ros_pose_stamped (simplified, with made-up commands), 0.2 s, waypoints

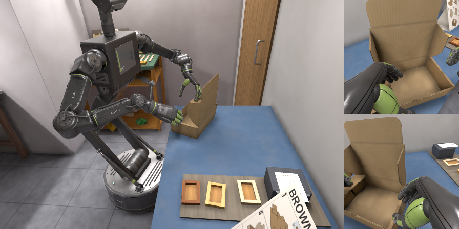R 438 -140 120, 7 65 -75, 100 -9 1, 29, tips 15 24 125, 21 69 125, 4 69 126, -12 70 122, -28 72 109. L 436 52 131, -15 -56 -82, -99 13 9, 79, tips 15 0 124, 21 -94 125, 4 -94 125, -12 -95 121, -28 -96 107. Base. Camera 801 -939 694, -36 76 -54, 92 39 -6
right_pose: {position: {x: 0.4385, y: -0.1403, z: 0.1198}, orientation: {x: -0.689, y: -0.634, z: -0.262, w: 0.233}}
right_gripper: {position: 0.0295}
right_thumb: {thumb_x: 0.0148, thumb_y: 0.0244, thumb_z: 0.1245}
right_index: {index_x: 0.0208, index_y: 0.0690, index_z: 0.1254}
right_middle: {middle_x: 0.0039, middle_y: 0.0688, middle_z: 0.1255}
right_ring: {ring_x: -0.0120, ring_y: 0.0704, ring_z: 0.1220}
right_little: {little_x: -0.0277, little_y: 0.0723, little_z: 0.1095}
left_pose: {position: {x: 0.4359, y: 0.0519, z: 0.1309}, orientation: {x: 0.640, y: -0.706, z: 0.163, w: 0.254}}
left_gripper: {position: 0.0793}
left_thumb: {thumb_x: 0.0152, thumb_y: 0.0002, thumb_z: 0.1240}
left_index: {index_x: 0.0207, index_y: -0.0940, index_z: 0.1254}
left_middle: {middle_x: 0.0038, middle_y: -0.0941, middle_z: 0.1253}
left_ring: {ring_x: -0.0123, ring_y: -0.0949, ring_z: 0.1214}
left_little: {little_x: -0.0278, little_y: -0.0957, little_z: 0.1067}
base: {forward: 0.0000, left: 0.0000, turn_left: 0.000}

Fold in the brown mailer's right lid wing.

right_pose: {position: {x: 0.4280, y: -0.1181, z: 0.1179}, orientation: {x: -0.682, y: -0.656, z: -0.239, w: 0.219}}
right_gripper: {position: 0.0301}
right_thumb: {thumb_x: 0.0149, thumb_y: 0.0239, thumb_z: 0.1246}
right_index: {index_x: 0.0207, index_y: 0.0692, index_z: 0.1254}
right_middle: {middle_x: 0.0040, middle_y: 0.0690, middle_z: 0.1256}
right_ring: {ring_x: -0.0121, ring_y: 0.0703, ring_z: 0.1220}
right_little: {little_x: -0.0277, little_y: 0.0727, little_z: 0.1095}
left_pose: {position: {x: 0.4466, y: 0.0675, z: 0.1384}, orientation: {x: 0.693, y: -0.644, z: 0.177, w: 0.272}}
left_gripper: {position: 0.0794}
left_thumb: {thumb_x: 0.0159, thumb_y: 0.0008, thumb_z: 0.1248}
left_index: {index_x: 0.0211, index_y: -0.0944, index_z: 0.1254}
left_middle: {middle_x: 0.0038, middle_y: -0.0943, middle_z: 0.1253}
left_ring: {ring_x: -0.0123, ring_y: -0.0951, ring_z: 0.1213}
left_little: {little_x: -0.0278, little_y: -0.0959, little_z: 0.1066}
base: {forward: 0.0000, left: -0.0001, turn_left: 0.000}
